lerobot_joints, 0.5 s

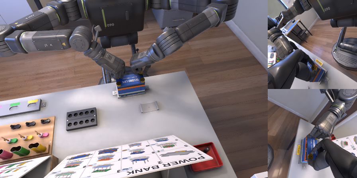R joints 108 46 -88 124 90 -57 15, 414 -52 101, 0 0 -100, 41 91 0, 6, tips 16 32 124, 17 62 125, 7 45 63, -10 42 56, -22 42 51. L joints 115 37 -100 104 133 -65 -60, 414 51 101, 0 0 -100, 44 90 0, 7, tips 16 -31 124, 16 -61 125, 7 -45 62, -10 -42 56, -22 -42 51. Torso joints 174. Base. Camera 899 -52 669, -57 8 -82, 19 98 -3
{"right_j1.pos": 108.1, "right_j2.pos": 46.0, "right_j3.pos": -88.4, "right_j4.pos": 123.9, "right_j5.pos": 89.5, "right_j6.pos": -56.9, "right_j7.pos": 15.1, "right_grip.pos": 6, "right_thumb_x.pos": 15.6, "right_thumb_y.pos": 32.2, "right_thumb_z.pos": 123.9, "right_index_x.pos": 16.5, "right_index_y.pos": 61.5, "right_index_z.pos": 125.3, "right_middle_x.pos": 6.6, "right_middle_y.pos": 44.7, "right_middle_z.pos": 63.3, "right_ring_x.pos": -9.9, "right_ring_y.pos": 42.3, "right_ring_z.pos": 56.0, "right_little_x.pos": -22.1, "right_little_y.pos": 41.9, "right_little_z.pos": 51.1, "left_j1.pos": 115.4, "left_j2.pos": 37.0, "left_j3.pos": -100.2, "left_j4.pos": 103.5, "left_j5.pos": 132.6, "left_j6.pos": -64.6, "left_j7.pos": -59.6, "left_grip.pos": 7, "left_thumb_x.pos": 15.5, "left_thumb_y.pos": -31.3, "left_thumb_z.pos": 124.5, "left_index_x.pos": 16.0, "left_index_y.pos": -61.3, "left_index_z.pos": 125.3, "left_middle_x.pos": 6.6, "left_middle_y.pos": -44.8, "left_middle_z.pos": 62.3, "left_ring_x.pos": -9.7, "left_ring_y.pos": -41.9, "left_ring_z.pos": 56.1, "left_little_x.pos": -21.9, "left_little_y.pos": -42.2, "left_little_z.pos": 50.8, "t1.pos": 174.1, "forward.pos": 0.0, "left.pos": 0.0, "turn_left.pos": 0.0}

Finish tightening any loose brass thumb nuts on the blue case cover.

{"right_j1.pos": 109.0, "right_j2.pos": 45.9, "right_j3.pos": -89.0, "right_j4.pos": 126.1, "right_j5.pos": 84.2, "right_j6.pos": -58.1, "right_j7.pos": 25.0, "right_grip.pos": 0, "right_thumb_x.pos": 22.0, "right_thumb_y.pos": 53.5, "right_thumb_z.pos": 116.8, "right_index_x.pos": 18.4, "right_index_y.pos": 43.3, "right_index_z.pos": 118.1, "right_middle_x.pos": 6.6, "right_middle_y.pos": 44.7, "right_middle_z.pos": 63.2, "right_ring_x.pos": -10.7, "right_ring_y.pos": 43.1, "right_ring_z.pos": 56.1, "right_little_x.pos": -21.8, "right_little_y.pos": 41.9, "right_little_z.pos": 51.2, "left_j1.pos": 115.4, "left_j2.pos": 37.0, "left_j3.pos": -100.1, "left_j4.pos": 103.5, "left_j5.pos": 132.7, "left_j6.pos": -64.7, "left_j7.pos": -59.6, "left_grip.pos": 0, "left_thumb_x.pos": 17.0, "left_thumb_y.pos": -53.7, "left_thumb_z.pos": 116.7, "left_index_x.pos": 19.2, "left_index_y.pos": -40.8, "left_index_z.pos": 117.2, "left_middle_x.pos": 6.6, "left_middle_y.pos": -44.9, "left_middle_z.pos": 62.2, "left_ring_x.pos": -10.6, "left_ring_y.pos": -41.8, "left_ring_z.pos": 55.8, "left_little_x.pos": -21.5, "left_little_y.pos": -42.2, "left_little_z.pos": 50.6, "t1.pos": 174.2, "forward.pos": 0.0, "left.pos": 0.0, "turn_left.pos": 0.0}
